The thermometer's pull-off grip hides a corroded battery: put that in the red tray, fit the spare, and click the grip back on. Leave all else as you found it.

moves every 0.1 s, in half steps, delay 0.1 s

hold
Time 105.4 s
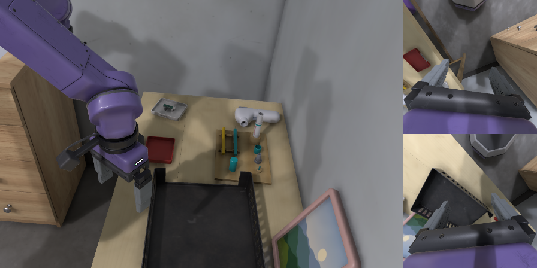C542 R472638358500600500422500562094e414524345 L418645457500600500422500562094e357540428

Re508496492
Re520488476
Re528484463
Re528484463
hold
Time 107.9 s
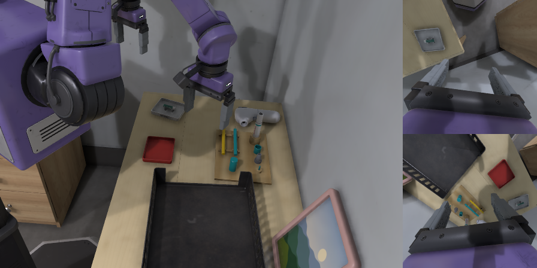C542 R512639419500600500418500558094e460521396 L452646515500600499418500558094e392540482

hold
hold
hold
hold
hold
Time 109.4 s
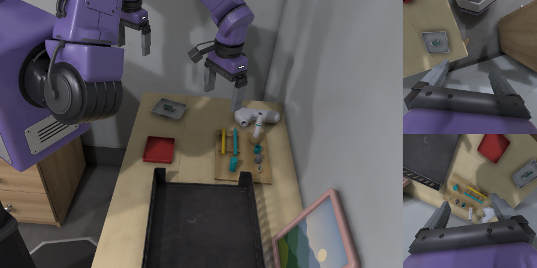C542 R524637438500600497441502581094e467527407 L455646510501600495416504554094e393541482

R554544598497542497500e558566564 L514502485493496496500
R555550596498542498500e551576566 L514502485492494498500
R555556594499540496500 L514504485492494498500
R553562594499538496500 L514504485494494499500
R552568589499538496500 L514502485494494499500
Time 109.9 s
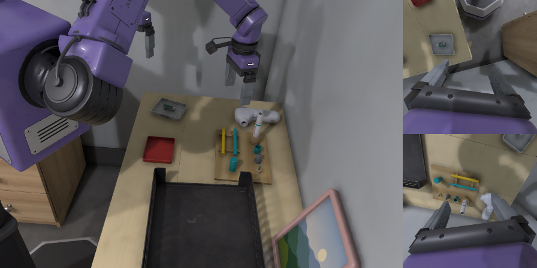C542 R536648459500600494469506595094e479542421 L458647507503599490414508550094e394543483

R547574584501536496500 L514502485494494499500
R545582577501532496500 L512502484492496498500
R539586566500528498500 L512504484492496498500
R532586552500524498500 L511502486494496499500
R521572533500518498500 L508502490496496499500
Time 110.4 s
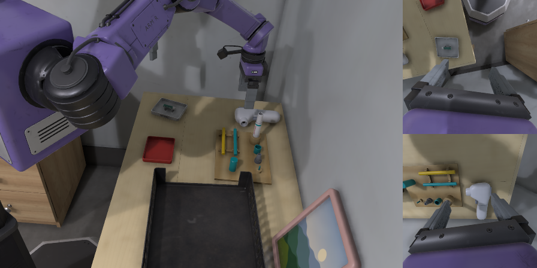C542 R546665476500600493494507600094e490567431 L460647504505599485412511547094e395544484

R512554519501512496500 L506500493
R506530510 L501500496498498500500
hold
hold
R500500500500500500500
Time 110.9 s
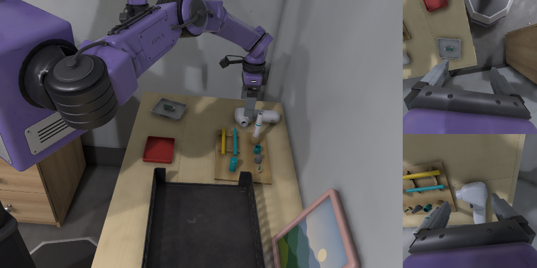C542 R548674480501600493501507600094e494580432 L461648502505599484411512545094e396545484

hold
hold
R498508500
R494520501
R492538500
R493550503500502500500
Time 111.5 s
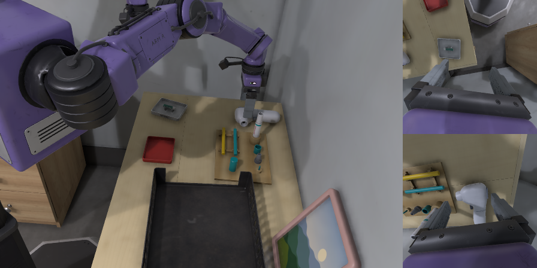C542 R548676480501600492501508600094e494581432 L461648503505598484411512545094e396545484

R496556501
R498550502
R500536500
R500522500
hold
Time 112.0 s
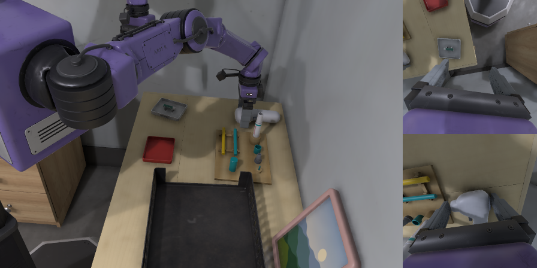C542 R547686480501600492502508600094e496590432 L461648503505598484411512545094e396545484

hold
hold
R500500500500500500460
R500500500500500500460
R500500500500500500460
R500500500500500500490
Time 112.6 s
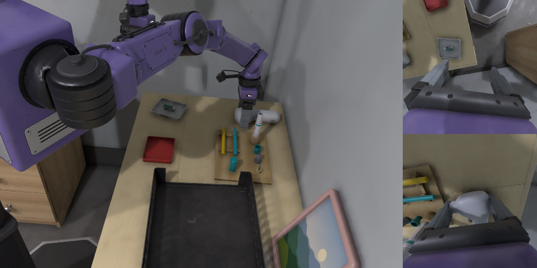C542 R547687480501600492502508600082e496591432 L461648503505598484411512545094e396545484

R500500500500500500490
R500500500500500500490
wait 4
R500490500 L505496495496498499500
R498478498500496500500 L513494488492494498500
R492454492500488500500 L523492478486488499500
R479434485498476500500 L532492468480484498472
R459422471497460497500e446388513 L541492460476482497500
R440422454495444497500e436374504 L547496453472480498500
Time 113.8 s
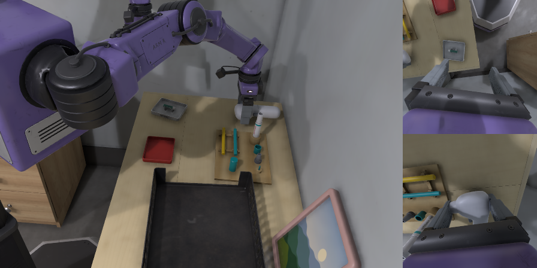C542 R546681479501600493496507600082e494583432 L465647499507597477409516539079e396547485

R423432438491432496500e439368487 L549500451472480498500
R413442430488424497500e456370466 L549504451471478500500
R405454428486418499500e464386457 L549506451471478500500
R405462428485414501500e467400452 L548510451471480500500
R403468430484414500500e460416457 L548512451473482500500
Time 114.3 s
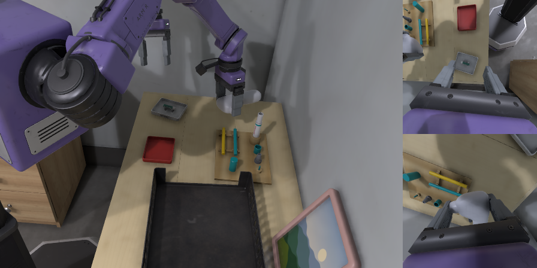C542 R530667467509599489449514585082e482555429 L475647489512590458404522520066e400554488

R403472428484414500500e462426457 L545516453475484501500
R401476427481416502500e462434457 L543520452477484501500
R404482426481416502500e458444460 L539526453477486501500
R409490431479420504500e465456466 L535532454481488502500
R418496437479426502500e471468471 L530536457483490502500
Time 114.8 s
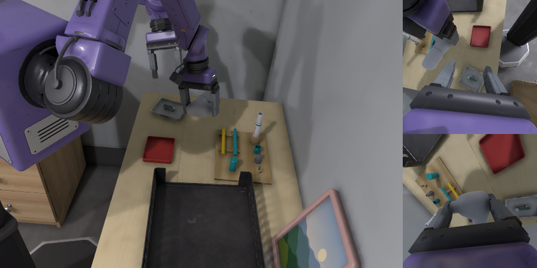C542 R508661452517597485409521535082e473538420 L485650478517581444403523503066e406564489

R438500454483442502500e483480482 L523544458489494502500
R459502471489460502500 L522548458492496500500
R481502486493478503500 L517548461
L514544464
L507532475
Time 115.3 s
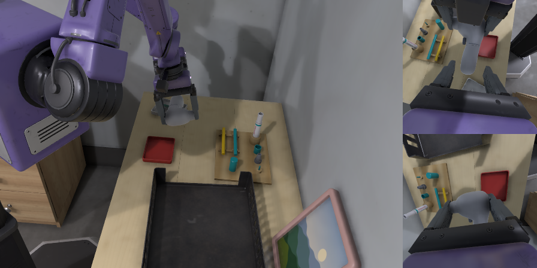C542 R496660442522596482403521493082e468534416 L491660469519576438402521497066e411573488

L506520483
R500500500 L502508492
hold
hold
hold
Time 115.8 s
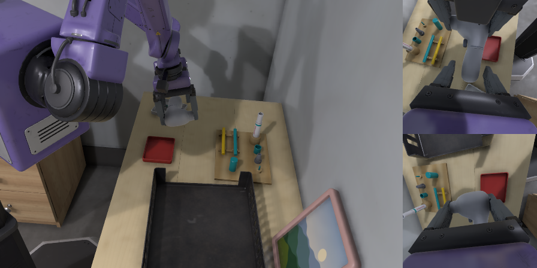C542 R496661442522596482402521492082e469534416 L492664465519576438402522497066e413576486

L500502500
L500502498498500500500
L499504496
L499502496496500499500
hold
hold
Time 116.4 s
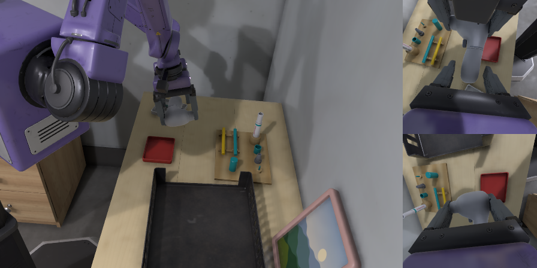C542 R496661442522596482402521492082e469534416 L492665465519575437402522496066e412577487

hold
L500500500500500500460
L500500500500500500460
L500500500500500500460
L500500500500500500490
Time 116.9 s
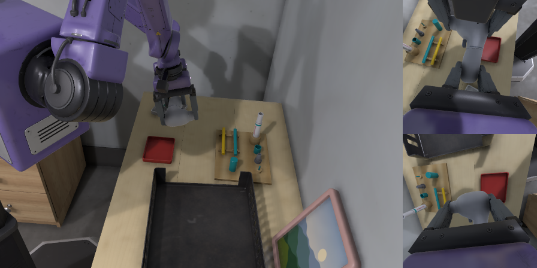C542 R496661442522596482403521492082e469534416 L492665465519575436402522496038e412577487

L500500500500500500490
L499500504500500500490
L500502510
L498504520
L498508530
L496510546502498500500
L498510549
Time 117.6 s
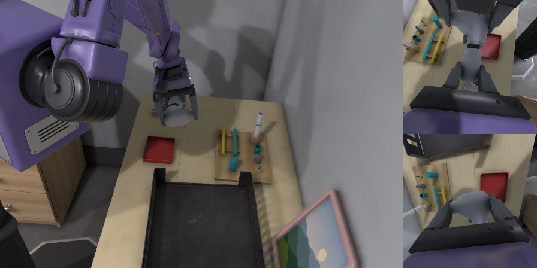C542 R496661442522596482402521492082e469534416 L491666468519574436402522496038e412579487

L496512554
L496512556
L497512551
L498508536
L500504520
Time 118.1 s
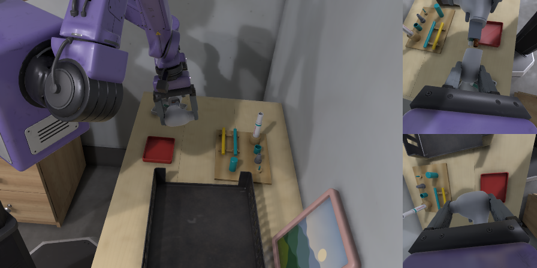C542 R496661442522596482402521492082e469534416 L491668479519575436402522496038e412585489

hold
hold
hold
R501500496504504509500 L506490501502494502500
R504502491508508520500 L513478505505484507500
R509506479512516539500 L531466507510468512500
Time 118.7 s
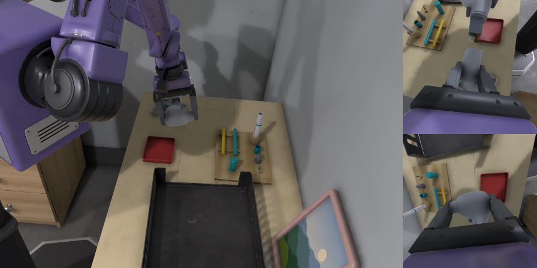C542 R496661442521596482402520492082e469534416 L491669481520575437402521495038e412587489

R515508470517520555500 L546464506513454517500
R521508462518526567500 L562472505516440520500
R525506458518528576500 L569486503516432520500e525464460
R524504456514530579500 L571506501515428518500e527488463
R524502456511528580500 L571522501512426513500e526508465
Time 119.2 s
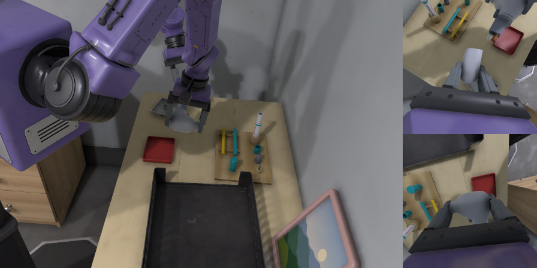C542 R499662436479598493402479508082e503538394 L501662483529583453408511463038e415577484

R522498458509528582500 L567546500510428508500e528532467
R523496458507526581500 L561566501507434504500e528552467
R523494462505522573500 L547580500506448501500e522568472
R521496470503516560500e526562465 L534586501504460499500e514582481
R512496482501510541500e518556483 L518578502502476498500e505578489
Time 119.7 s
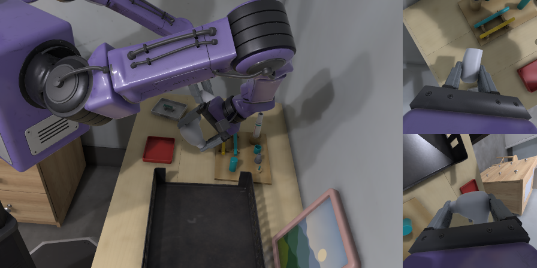C542 R504662426427568510435427522082e525562368 L515673482541588477437509423038e421585476

R506496493499504524500 L506562501e499566494
R500498498 L500542502e497546495
L498524500e498528498
Le498512500
L500502500500498500518
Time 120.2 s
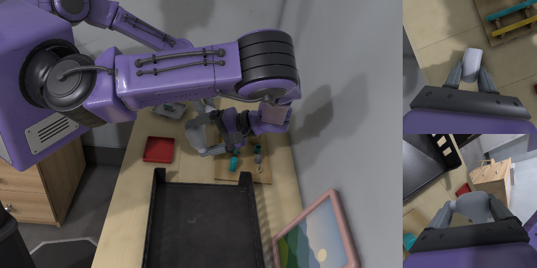C542 R506661424416552513452416524082e528570366 L518685482544588482446510417038e421598475

hold
L500500500500500500500
hold
L498500500
hold
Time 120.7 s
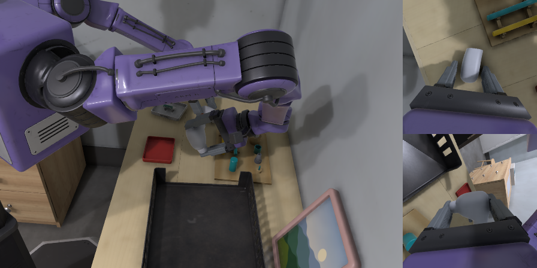C542 R506661424416552513452416524082e528570366 L518686483544588483446510416056e421599475

hold
hold
L500488500
L500476500
L499450496502506498500e493454521
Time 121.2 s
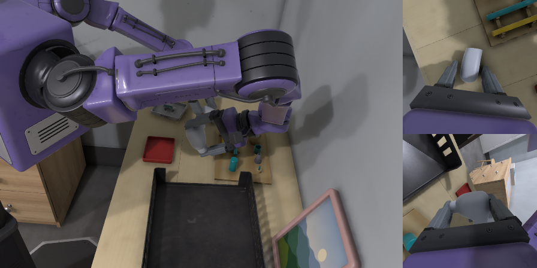C542 R506661424416552513452416524082e528570366 L518685482544588483446510416056e421598475

Re500498502 L494430489507514497500e488430526
L489412475512528492500
L484408460519542490473
L478412442523556487500
L474422431528564484500
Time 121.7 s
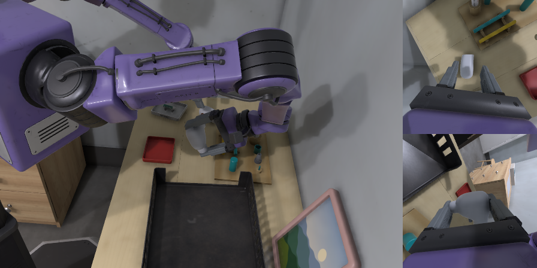C542 R506661424416552513452416524082e528570367 L516669478545588482433520429036e418582480

L473434425531570482500
L476444423533572481500
L479458420533574479500e480460506
L485470419531572478500
L494492425529562482500
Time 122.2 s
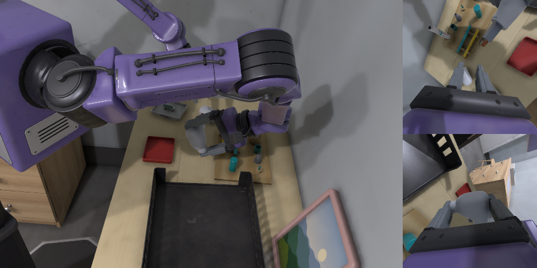C542 R506661424416552513452416524082e528570367 L510656461547585479412543479029e413565481

L505508438524550485500
L512526454517534489500
L517530471508520493500
L514526485
L510518494
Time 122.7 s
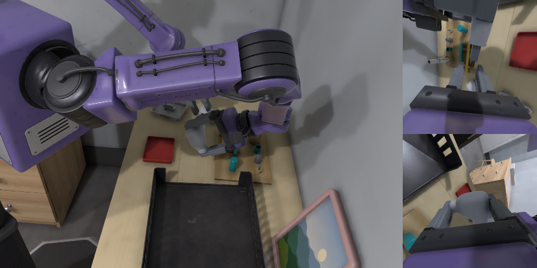C542 R506661424416552513451416524082e528570366 L512659450549584476416552513029e415567479

L505510497500500500500
hold
L500500500
hold
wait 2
L498500500
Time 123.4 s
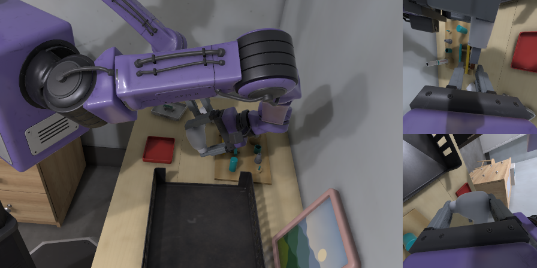C542 R506661424416552513451416524082e528570367 L513661449549584476416552513029e417570478

L496500499
L496502501
L496502501500498500500
hold
hold
hold
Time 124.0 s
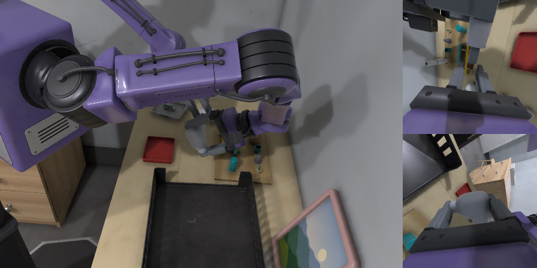C542 R506661424416552513451416524082e528570367 L512661449549584476416552512029e416569478

L498500500500500500471
hold
hold
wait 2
L501500504
L502500511
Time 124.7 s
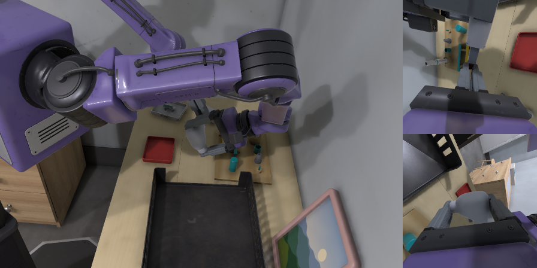C542 R506661424416552513451416524082e528570367 L512661449549584476416552512009e416569478

L505502524
R498500498502500500500 L506504536
L509506551
L510504557502500500500
L507494553504506501500
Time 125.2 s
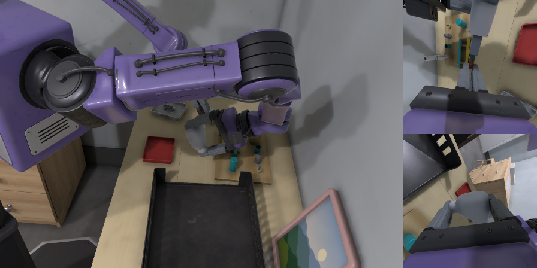C542 R506661424416552514452416524082e528570366 L514662455549584476416552512009e416572481

L497480540507512504500
L481470520513520505500
L466464499519528508500e484466507
L452470475520536511500
R500498500 L446482464520538513500
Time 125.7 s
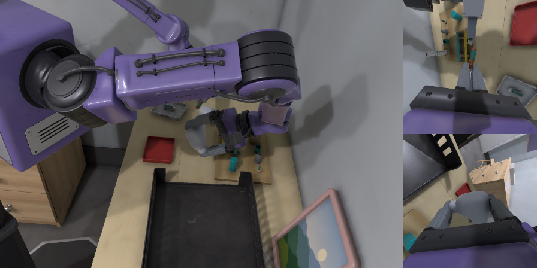C542 R506661424416552514452416524082e528570366 L511657461543587477417548528009e413571484

L443496459520540513500
L442508455520540513500
L443518453517542514500
L441526450515542514500e506496491
L440540448514542513500
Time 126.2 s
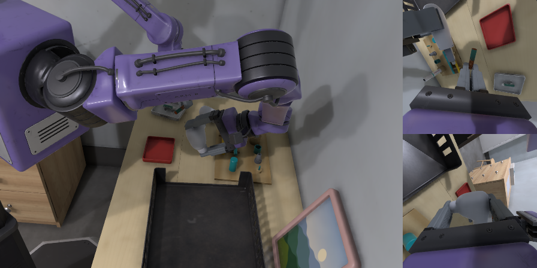C542 R506661424416552514452416524082e528570366 L499657453529593480425536556009e412564482

L442554448512542513500
L447572454512538513500
L456584460510532512500e524540485
L469578473507524508500e520548494
L481560484503516505500e514550503
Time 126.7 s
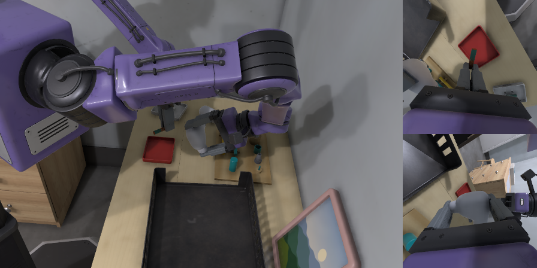C542 R506661424416552514452416524082e528570366 L486671442513598483444522580009e416568479

L491534494e505534507
hold
hold
hold
L500504500
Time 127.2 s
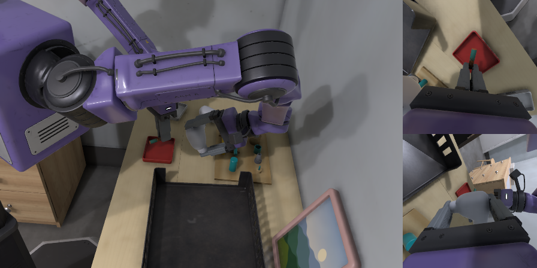C542 R506661424416552514452416524082e528570366 L485677440511598483448520583009e417575480

L500512502
L498526502e501524506
L498536502e502538509
L498540502e500538508
L498536502e501532504
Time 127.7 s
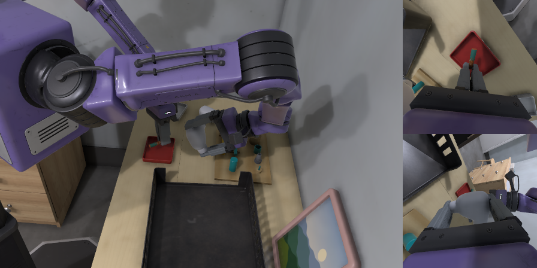C542 R506661424416552514452416524082e528570366 L485682440511598483448521583009e417578481

L498526502e502520500
L498516500
L500508500
L500504500500500500510
L500500502500500500509
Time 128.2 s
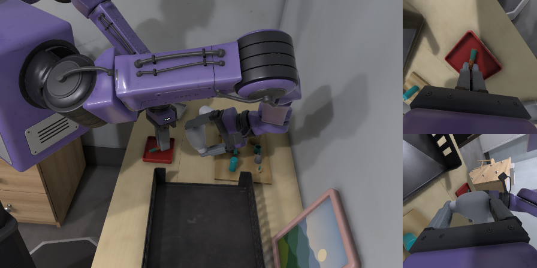C542 R506661424416552514452416524082e528570366 L484687440511598483448521583010e418583481

hold
hold
hold
hold
L500490500500502500500
L500476502502504500500
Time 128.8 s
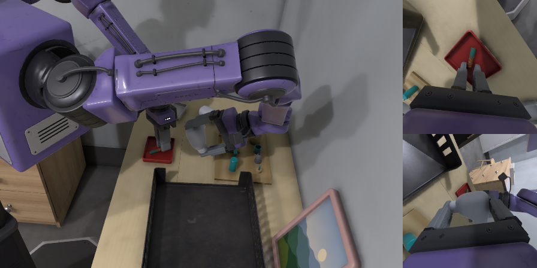C542 R506661424416552514452416524082e528570366 L484687441511598483448521583018e418583481

L502456511502510498500
L503444523504516499500
L509440545508526500500
L511446562510534500506
L514460575512540501500e482506525
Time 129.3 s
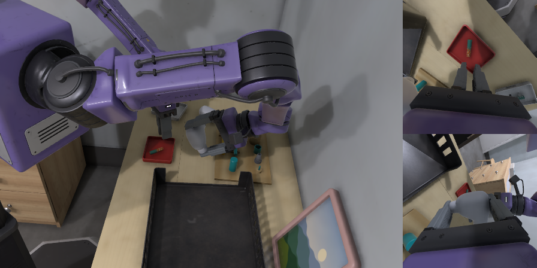C542 R506661424416552514452416524082e528570366 L485677446510598485458518589018e416578483

L515472579512542501500
L515482579512544501500
L515488579512544501500
L514494577510544502500
L515498579510542502500
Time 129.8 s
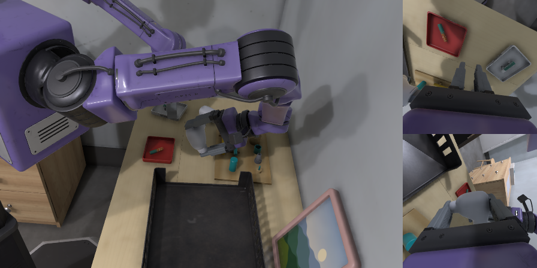C542 R506661424416552514452416524082e528570366 L489671463506599491489509599024e413580487

L515504579510544502500
L515512579512544503500e505536497
L514522575512542503500e510544494
L512530568509538504500e511550488
L509532551507530504500
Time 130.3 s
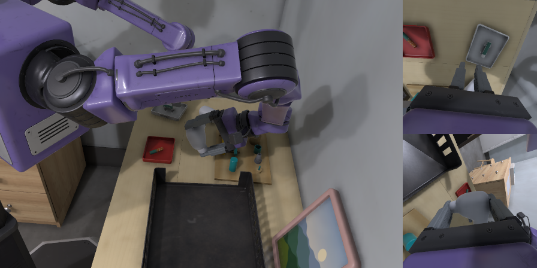C542 R506661424416552514452416524082e528570366 L493673480502600497522502598024e413587487

L505530534505522503500
L502518517504512501500
hold
hold
L500500500
hold
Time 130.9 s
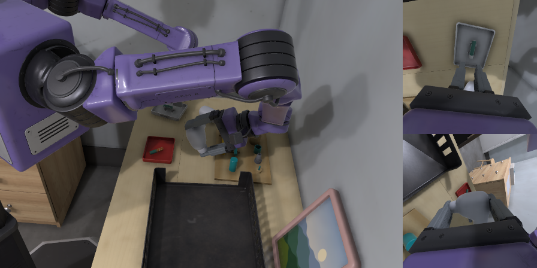C542 R506661424416552514452416524082e528570366 L494678486500600500534500594024e415594485

hold
L498506500
L496512499
L494522501
L494528501
L496530501
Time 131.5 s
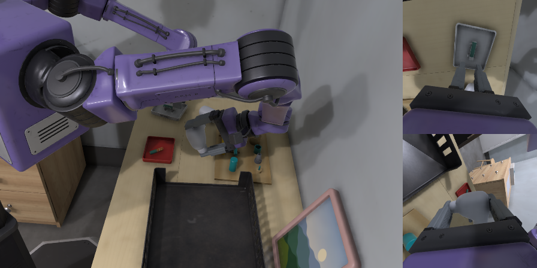C542 R506661424416552514452416524082e528570366 L493680486500600500534500594024e415594485

L498528500
L498522500
L498514500
L500506500
L500502500
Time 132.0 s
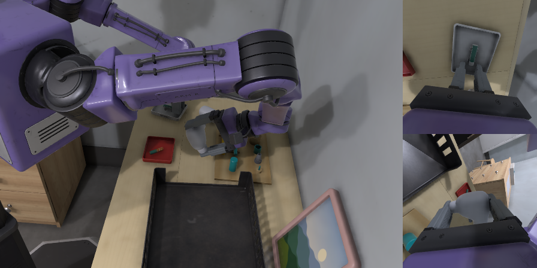C542 R506661424416552514452416524082e528570366 L493686486500600500534500594024e415598484

hold
hold
L500500500500500500476
hold
hold
hold
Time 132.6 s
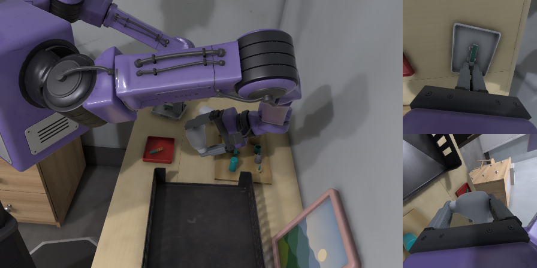C542 R506661424416552514452416524082e528570366 L493686486500600500534500594008e416598483

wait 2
L498490500500498498500
L500478500498496498500
L504456499497484495500
L510438494493468492500
L519426488490446488500e487452522
L528426484485430484500e484454519
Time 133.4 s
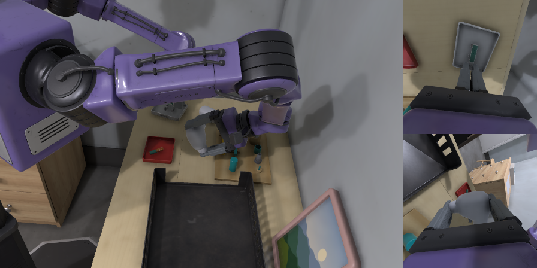C542 R506661424416552514452416524082e528570366 L494680485503600499526500597008e414593486

L533436479481420484500e487462514
L535450479479416483500
L536462477475414484500
L536470477473414484500
L534474475468416485500
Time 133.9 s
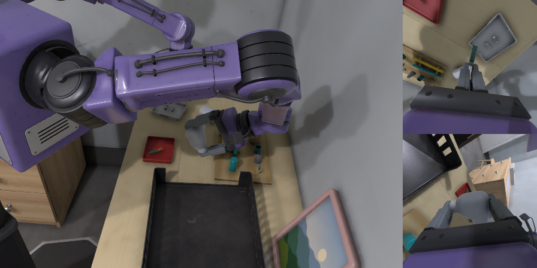C542 R506661424416552514452416524082e528570366 L500667481517598491469514594008e412584489

L533480472466416488500e493486505
L533482472461418490500
L534486468459418491500
L532492464457420491500
L530496455457424493500
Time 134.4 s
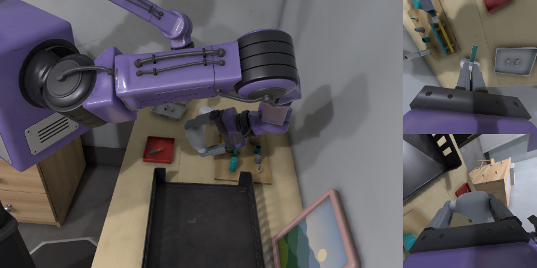C542 R506661424416552514452416524082e528570366 L508662475534592482422538550008e411580489

L521502449458432495500
L514506444464444496500e506490491
L505508448474462496500
L500506455486478499500
L497502467
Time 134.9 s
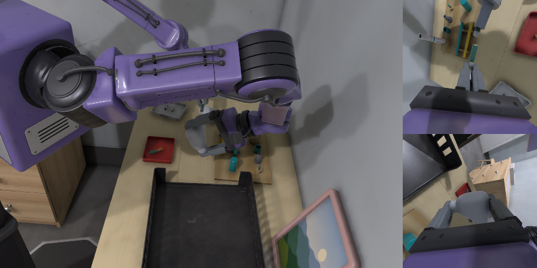C542 R506661424416552514452416524082e528570366 L513663464548585477412548496008e412578487

L497500475
L499500487500500500500
hold
hold
L498500498498500500500
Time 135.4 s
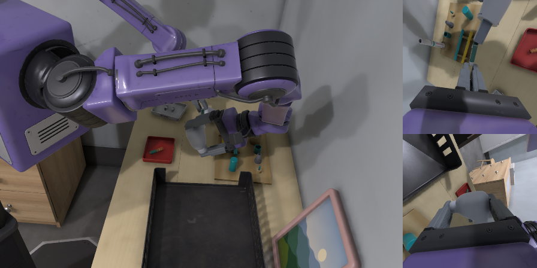C542 R506661424416552514452416524082e528570366 L512663459548584476413548491008e413575485

L499502494
L500502492
L499502494
L497500495
L497502497
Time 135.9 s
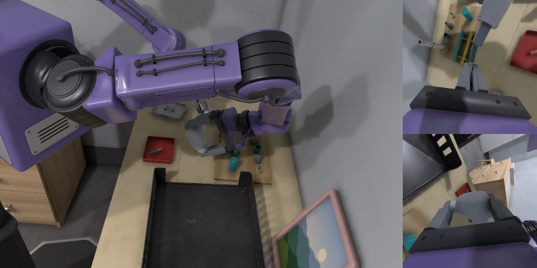C542 R506661424416552514452416524082e528570366 L512663458549584476413548490008e414576485

L494502499
L496500499
L500498498504506499500
L505494497509514496500
L510492494513522495500
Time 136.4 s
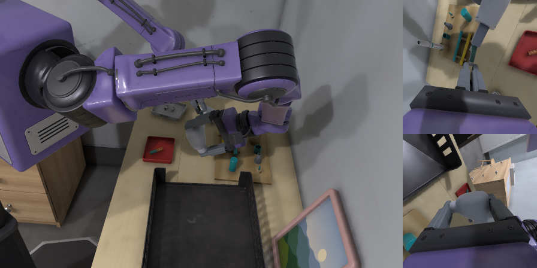C542 R506661424416552514452416524082e528570366 L511664458549584476413548490008e414575485

L511490494516526493500
L511492494513522495500
L510492494510518494500
hold
hold
